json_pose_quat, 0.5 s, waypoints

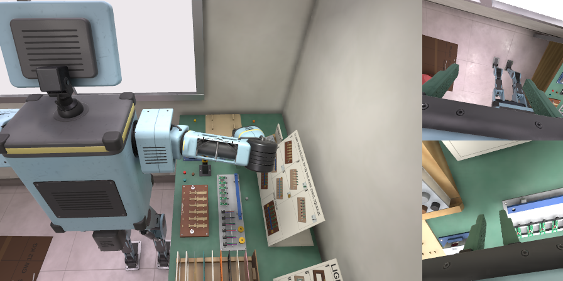R 163 -559 68, 0 0 -100, -100 1 0, 24. L 418 261 475, 0 0 -100, 0 -100 0, 110. Base. Camera -574 -401 1146, 63 -2 -77, -3 -100 0
{"right": {"position": [0.163, -0.559, 0.068], "rotation": [0.001, 0.705, -0.709, 0.002], "gripper": 0.024}, "left": {"position": [0.418, 0.261, 0.475], "rotation": [0.001, 1.000, 0.001, 0.001], "gripper": 0.110}, "base": [0.000, 0.000, 0.000]}

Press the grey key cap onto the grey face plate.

{"right": {"position": [0.006, -0.590, 0.049], "rotation": [0.001, 0.704, -0.710, 0.001]}}
